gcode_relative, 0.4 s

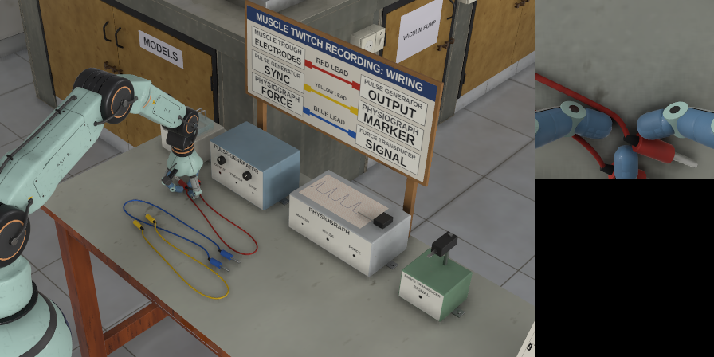R 613 199 2, 10 8 -99, 18 98 10, 22, tips 0 -19 133, 16 10 133, -15 10 132. Base. Camera -457 -1175 1308, 57 57 -59, 71 -71 1

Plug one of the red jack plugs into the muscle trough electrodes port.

G91 G1 X-0.7 Y0.5 Z0.7 A0.0 B0.0 C0.0 S14.9
M100 (thumb) 0.0 5.1 -0.1
M100 (index) -4.3 -3.0 0.4
M100 (middle) 3.6 -2.9 0.4
